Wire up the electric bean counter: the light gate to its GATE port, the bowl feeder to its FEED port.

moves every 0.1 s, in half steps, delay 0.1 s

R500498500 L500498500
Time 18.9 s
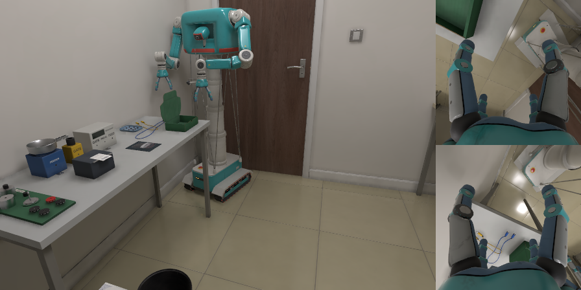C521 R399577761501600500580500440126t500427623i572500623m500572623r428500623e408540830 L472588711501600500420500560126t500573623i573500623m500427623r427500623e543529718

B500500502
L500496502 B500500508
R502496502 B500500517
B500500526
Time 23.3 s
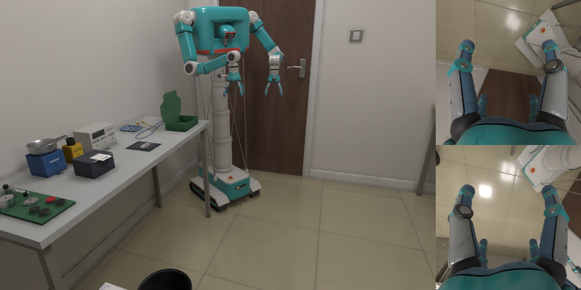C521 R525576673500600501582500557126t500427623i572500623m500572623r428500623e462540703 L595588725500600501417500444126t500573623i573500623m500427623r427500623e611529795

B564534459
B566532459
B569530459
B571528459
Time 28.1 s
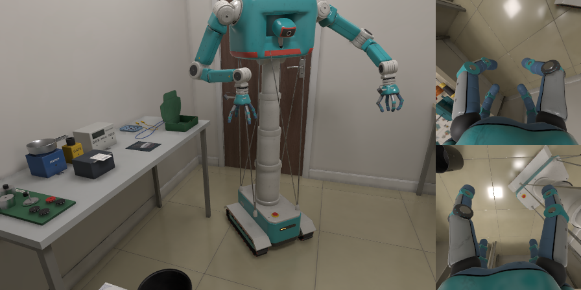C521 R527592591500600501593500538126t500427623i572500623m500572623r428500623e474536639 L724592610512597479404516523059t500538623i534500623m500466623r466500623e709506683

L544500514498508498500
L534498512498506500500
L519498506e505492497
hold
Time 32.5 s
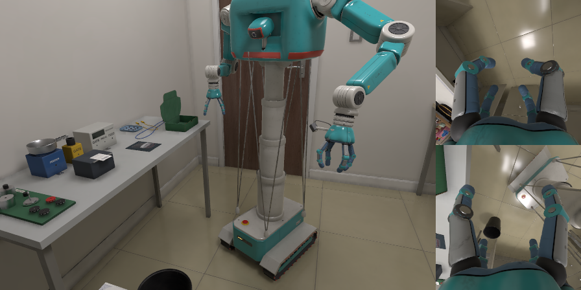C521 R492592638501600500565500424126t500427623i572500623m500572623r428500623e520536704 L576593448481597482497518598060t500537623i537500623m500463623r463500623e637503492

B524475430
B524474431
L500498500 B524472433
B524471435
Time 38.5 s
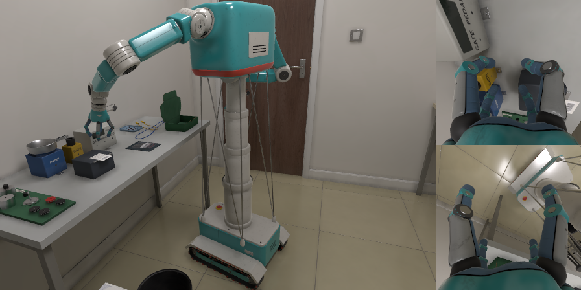C521 R523607682500600499443500418126t500427623i572500623m500572623r428500623e595548678 L362592551478597513594518528060t500537623i537500623m500463623r463500623e419508499

R500532500e500534508 Le498512489
R500534498e500536508 L500496500e498512489
R500536498e500536508 Le498514489
R502538500e500536508 Le500514492
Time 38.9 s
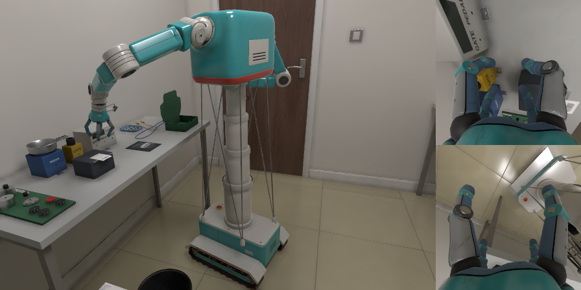C521 R523615681500600499443500418126t500427623i572500623m500572623r428500623e595555680 L362592551478597513594518528060t500537623i537500623m500463623r463500623e419510496

R502538500e500536508 Le500514492
R500540500e500538508 Le500512492
R500540500e498538508 Le500512492
R500542500e500538508 L500496500e499512494
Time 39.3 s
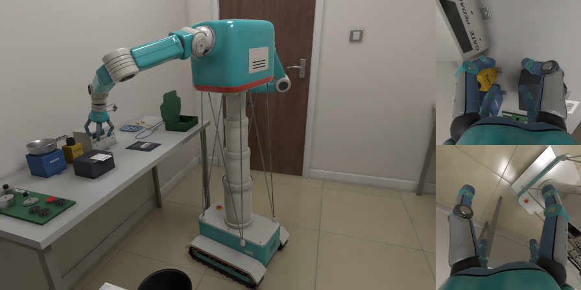C521 R523624682500600499443500418126t500427623i572500623m500572623r428500623e595563682 L362592551478597513594518528060t500537623i537500623m500463623r463500623e418513494

R500542500e500538508 Le499512494
R500544500e500538508 Le501514494
R500542500e500538508 Le501514494
R502540500e500538508 Le501512494
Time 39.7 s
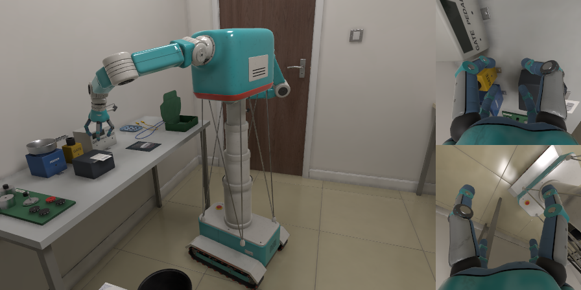C521 R523635682500600499443500418126t500427623i572500623m500572623r428500623e595574684 L362592551478597513594518528060t500537623i537500623m500463623r463500623e418517493

R502540498e501538506 Le501512496
R500538498e499538506 Le501512496
R500538500e498538508 Le503512497
R500538500e498538508 Le503512497
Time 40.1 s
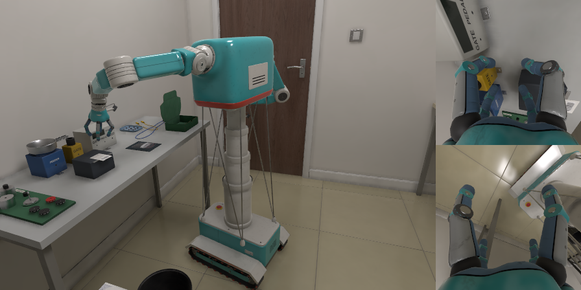C521 R523643681500600499443500418126t500427623i572500623m500572623r428500623e595580685 L362592551478597513594518528060t500537623i537500623m500463623r463500623e418519492

R500538500e499538506 Le503512497
R500536500e499538506 Le502510498
R500536500e498538508 Le502510498
R500538500e498538508 Le504510499
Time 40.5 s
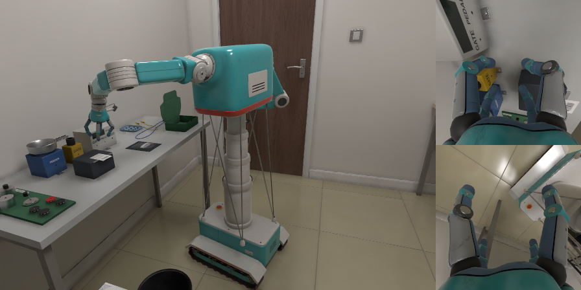C521 R523652682500600499443500418126t500427623i572500623m500572623r428500623e595588687 L362592551478597513594518528060t500537623i537500623m500463623r463500623e419521491

R500538500e499538506 Le504510499
R502538498e499538506 Le504510499
R502540498e498538508 Le506510501
R500540500e498538508 Le506510501
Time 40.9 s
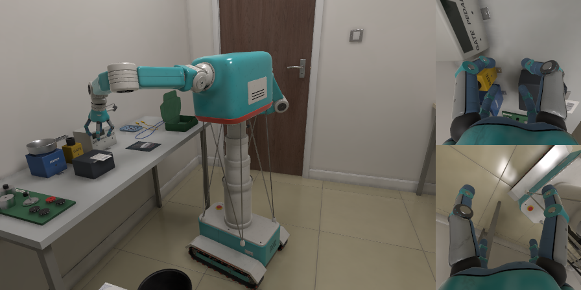C521 R523662681500600499443500418126t500427623i572500623m500572623r428500623e594599689 L362592551478597513594518528060t500537623i537500623m500463623r463500623e420524491

R500540500e498538508 L500498498e506508501
R500538500e498538508 Le507506504
R500538500e498538508 Le507504504
R500536500e498538508 Le509504506
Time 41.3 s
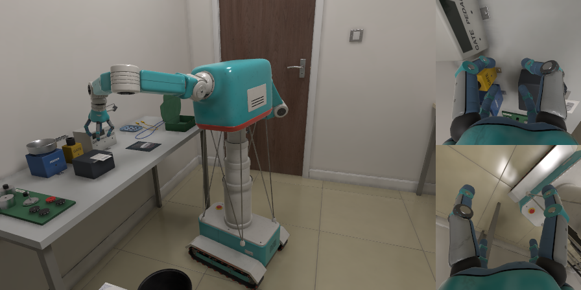C521 R523671681500600499443500418126t500427623i572500623m500572623r428500623e594607690 L362592551478597513594518528060t500537623i537500623m500463623r463500623e422525492

R500534500e498538508 Le508502508
R502532500e498538508 Le510500508
R502530500e500536508 Le512500511
R500530500e498532508 Le510500510
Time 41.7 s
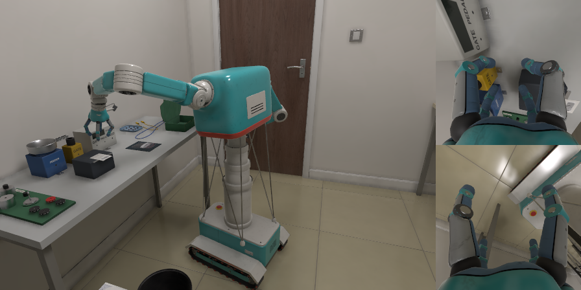C521 R523679682500600499443500418126t500427623i572500623m500572623r428500623e594616692 L362592551478597513594518528060t500537623i537500623m500463623r463500623e424525494

R498528500e496528507 Le510500508
R500526500e498524508 Le508500508
R502524500e498522508 Le508502508
R500522500e499520506 Le507504508
